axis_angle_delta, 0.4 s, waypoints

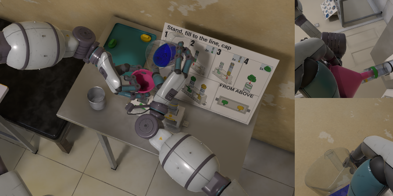R 703 393 294, 66 75 -8, 62 -47 62, 83, tips 21 5 153, 28 113 158, 5 105 154. L 595 401 228, 71 -62 -33, 65 76 -1, 46, tips 22 -12 153, 22 -101 155, 9 -55 80. Camera 226 3 1281, 29 30 -91, 71 -70 -1

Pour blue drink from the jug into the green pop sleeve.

right position: -1.0 -0.1 0.2; rotation: -0.02 -0.99 0.13 3.3; gripper: 6.9; thumb: 0.3 3.6 -0.3; index: 0.0 -1.0 0.1; middle: 0.1 -1.0 -0.2
left position: -0.1 0.0 0.1; rotation: 0.72 0.48 0.51 0.1; gripper: 3.1; thumb: 0.1 -0.8 0.0; index: 0.1 0.8 0.0; middle: 0.0 0.0 0.0
